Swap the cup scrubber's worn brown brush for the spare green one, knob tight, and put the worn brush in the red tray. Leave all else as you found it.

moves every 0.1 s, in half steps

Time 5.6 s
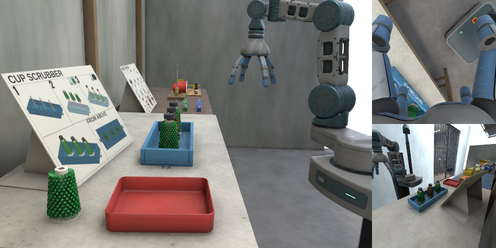C513 R564529570500600500531500405161t500407658i593500658m500593658r407500658e614473521

hold
B505500499
B517500497
B532500493
B544500490
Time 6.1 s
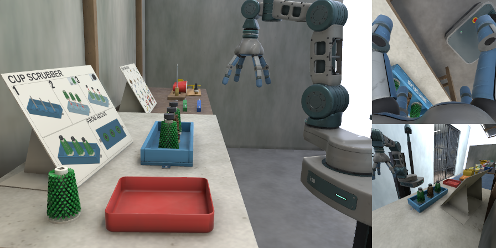C513 R556530568500600500530500405161t500407658i593500658m500593658r407500658e608473519

B551499489
B552499489
B547500491
B537500494
B523500495
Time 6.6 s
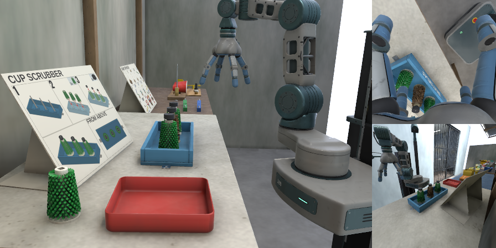C513 R536529563500600500527500404161t500407658i593500658m500593658r407500658e585473513

hold
hold
hold
hold
hold
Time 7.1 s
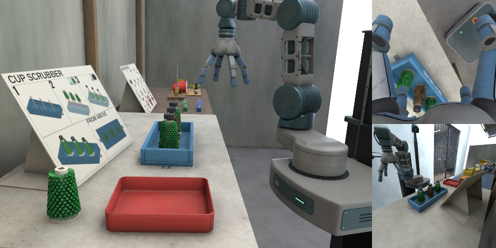C513 R535529563500600500527500404161t500407658i593500658m500593658r407500658e583473512

hold
R495500496500516500500t500509500i491500500m500491500r509500500
R490500489500536500500t500512500i488500500m500488500r512500500e502500496
R481500480500564500500t500511500i489500500m500489500r511500500
R475500473500588500500t500511499i490500499m500490499r510500499
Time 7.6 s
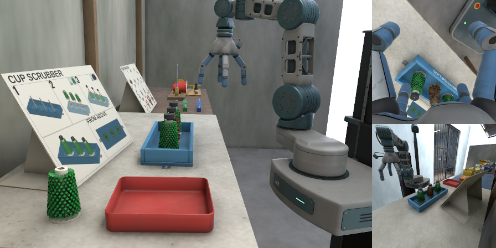C513 R533530560500600500492500400143t500420658i581500658m500581658r419500658e583473511

R470502469500600500500t500511500i489500500m500490500r511500500
R470500469500604500500t500511500i489500500m500489500r511500500
R470500469500606500500t500512500i489500500m500489500r511500500
R468500468500606500500t500511500i489500500m500489500r511500500
R470500469500606500500t500511500i489500500m500489500r511500500
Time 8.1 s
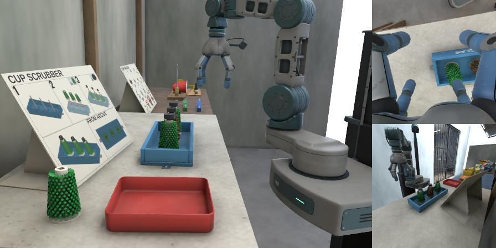C513 R525530552500600500413500452108t500438658i565500658m500565658r435500658e578473504

R469502471500604500500t500512500i489500500m500489500r511500500
R468504468498604499500t500512500i489500500m500489500r511500500
R468504468498606499500t500512500i488500500m500488500r512500500e476500476
R470504469500606500500t500512500i488500500m500488500r512500500e479500473
R472500470500608500500t500505500i488500500m500488500r512500500e478500472
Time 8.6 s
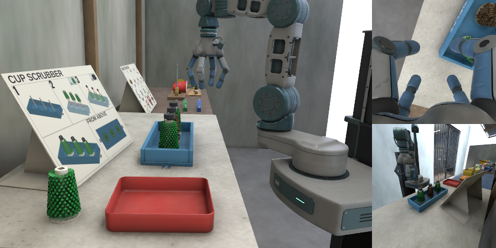C513 R518531545500600500407500537075t500456658i549500658m500550658r451500658e571473497

R468500468500606500500t500505500i494500500m500494500r506500500e475500473
R470500469500606500500i494500500m500494500r506500500e475500473
R470500469500606500500t500504499i495500499m500495499r505500499e475500473
R468500468500606500500t500509497i487500496m500487496r513500496
R469500471500606500500t500500499i499500500m500498500r501500500
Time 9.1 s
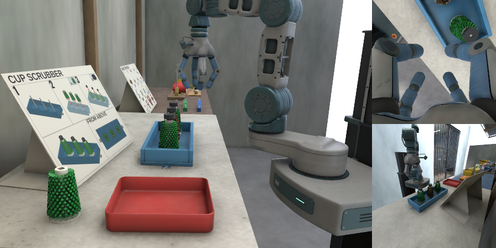C513 R508531535501600500490500599052t500465656i535500656m500536656r465500656e564473490

R470500469502606501500t500497501
R470502469502606501500
R468504468499606502500e478500470
R468504468499606502500e480500471
R471502467499614502500m500501500e478500470
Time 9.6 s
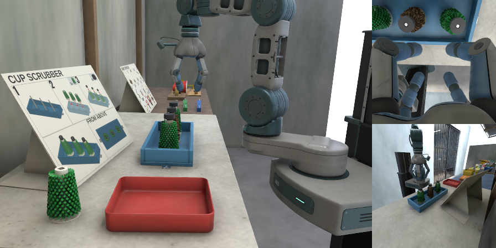C513 R500531527500600500577500563060t500460657i539500658m500539658r461500658e557473483

R469500466500610500500e477500474
R470500469500606500500e476500476
R470500469500608500500e479500475
R472502470502602501500
R479502479500574500500
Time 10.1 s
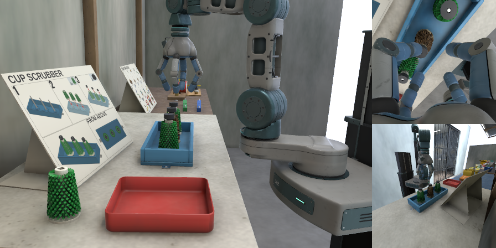C513 R493531519500600500596500474060t500460657i540500658m500539658r461500658e551473476

R488500488500542500500
R493500492499528502500
R493502492499524502500
R493502492500524500500e491502487
R492500494500526500500e474504470
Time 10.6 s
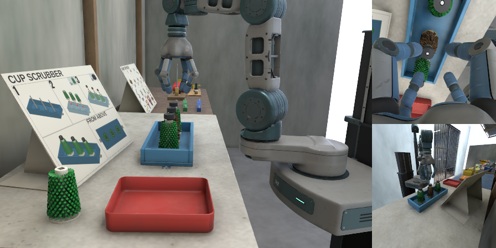C513 R491532517500600500587500451060t500460657i540500658m500539658r461500658e548473474

R493500492500526500500e463506457
R493502490500524500500e465508457
R492508490500532500500e466514463
R488518488500540500500e464526468
R487526485502546501500e469530472
